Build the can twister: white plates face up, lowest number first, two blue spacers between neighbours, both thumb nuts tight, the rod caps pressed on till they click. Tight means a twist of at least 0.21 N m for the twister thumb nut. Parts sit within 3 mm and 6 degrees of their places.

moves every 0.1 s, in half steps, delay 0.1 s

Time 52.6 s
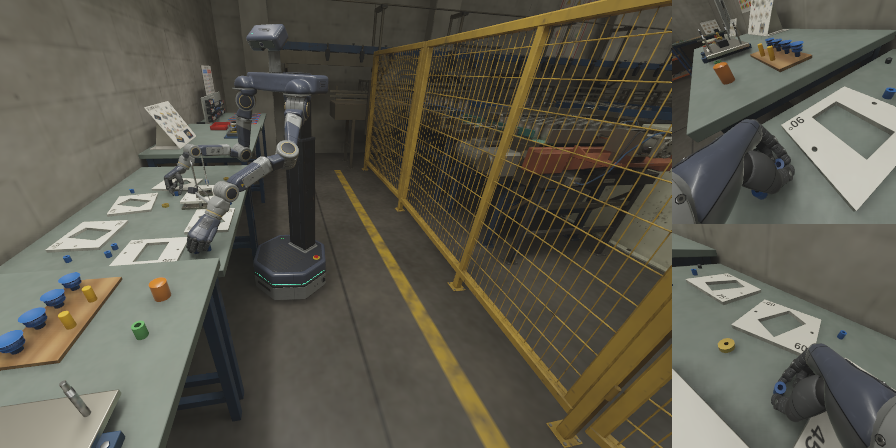C529 R304643568518591462410500457005t516531624i516557626m506544572r490540564l479539558e363613662 L382643447458591503508500600000t516460623i517448623m506457573r490460564l479461558e455578530

R501482503m500500497r500500497l500500498 L501478503t501495498i501505498m500500497r500500497l500500498
R501460503t501513496m500500497r500500497l500500498 L501458503t499503502i499497502m500500503r500500503l500500503e518484491
R505444504t501510498i501490497m500500497r500500497l500500498 L498444510498502499500t499501502i499498502e525480489
R511436505500496500500t501506499i501494498m500500497r500500497l500501498 L494442522500506500500t500499501i500500501e528486493
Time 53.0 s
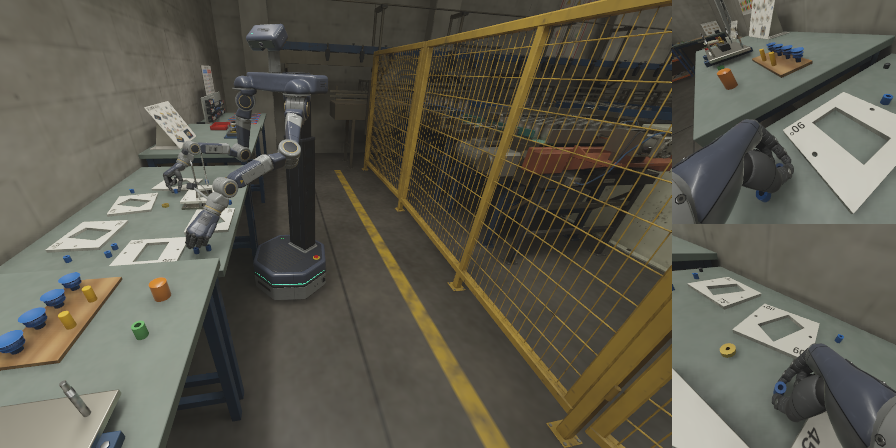C529 R304637568518591462410500457005t515531624i516558626m506544568r490540560l479539555e362613662 L382637447458591503508500600000t515461624i516446625m506457572r490460564l479461558e458577529

R517438506500488500500m500500497r500501498l500501498 L488448534500514500500t500496500i500504500l500500501e528494497
R514462504t501507498 L492472527t500496499i500503499e516498499
R505488503500496500500r499502500 L497492512t501491497i502509497m500500497r500500498l500500498
Lr500500497l501500497
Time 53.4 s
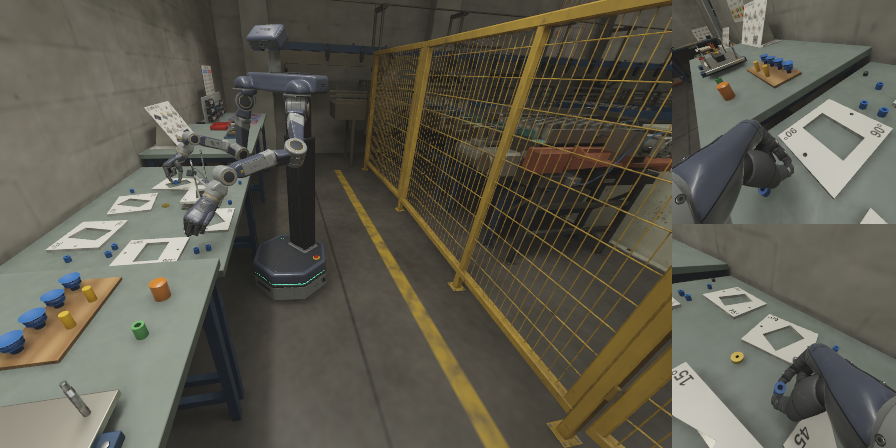C529 R307627569520591463412500452005t515530625i516558626m506544565r490541558l479540553e359613661 L380629452458591505514500599000t515459624i516447625m506457574r490460566l479461559e464575528

Lt500495499i500504499m500500497r500500497
R499500502 Lt500496499i500504499m500500497r500500497l500500498
Lm500500497r500499498l500499498
R500496504 L503498504t501497499i501504499
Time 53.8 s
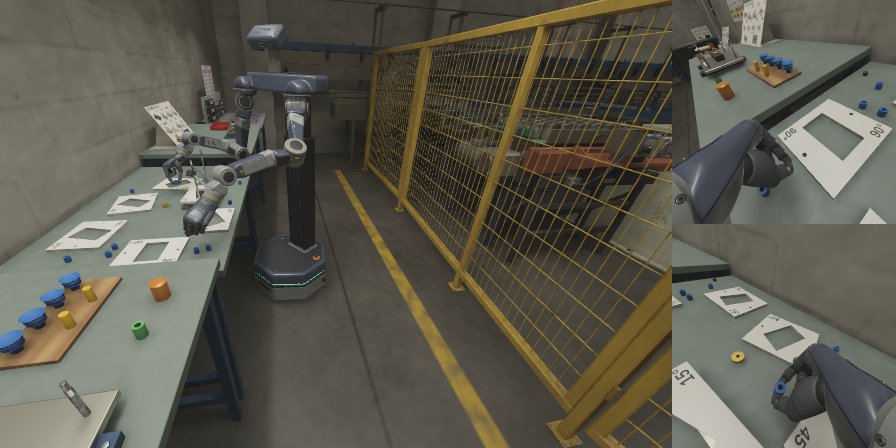C529 R306627568520591463412500452005t515531624i516558626m506544565r490542558l479540553e359613661 L380629452458591506514500599000t515458624i516447626m506456570r490460562l479461556e464575528

R498484514500498500500 L517494501500498500500t500502499i500499499m500500501r500500501l500500501
R494468526500496500500 L533492500500496500500t500512500i499489500m500500504r500500502
R490448540500494500500 L551488500500496500500t500517500i498483500m500500505r499499503l500500503
R487434551500494500500 L565488497500494500500t500515500i498484500m500500502r499500503l500500502
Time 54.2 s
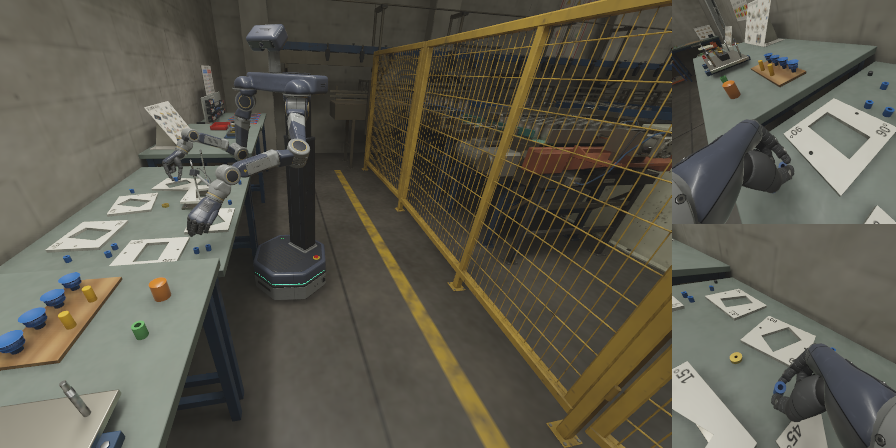C529 R306622572521591464413500450005t515531624i516558626m506544565r490542558l479540553e358612661 L385628452458591505512500599002t515465624i516441625m506457572r490460563l479460556e467576529

R482420562500492500500t501508498i501493498m500500501 L568494496500494500500i499491500m500500502r500500502l500500502
R479412568500490500500t501509497i501491497 L560506499500494500500r500500502
R480408572501490498500t501510497i502490497m500500499r500501499l500501499 L536520499r500500501e518506508
R479406574501490498500t501511497i502489496m500501498r500501498 L513526500l501501501
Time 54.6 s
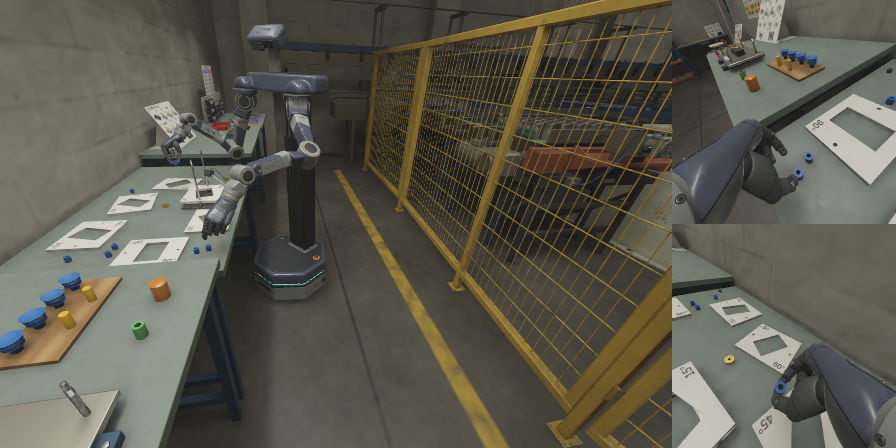C529 R302604586523591465417499445005t516531624i516558626m506544566r490542558l478541553e352610663 L398629451458591503508500600019t515477624i515429625m506457574r490459566l478460559e476578532

R478406571501488498500t501512497i502487496m500501498l500501499e428462517 L504516502
R480410570501488498500t501514496i502486495m500500498e428456522
R483418565498492499500i502487495m500500499l500500499e438458520
R486430553498492499500r500500499e446460517
